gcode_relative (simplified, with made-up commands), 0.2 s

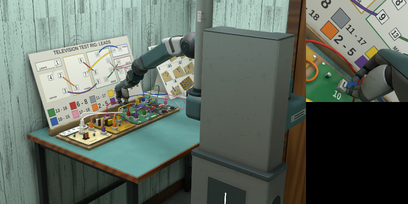R 174 782 58, 10 3 -99, 3 100 4, 2, tips 15 35 124, 16 60 125, 7 44 66. Base. Camera -1160 -608 698, 71 64 -31, 67 -74 0

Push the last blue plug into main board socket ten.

G91 G1 X0.4 Y2.2 Z-2.7 A0.0 B0.0 C0.0 S0.2
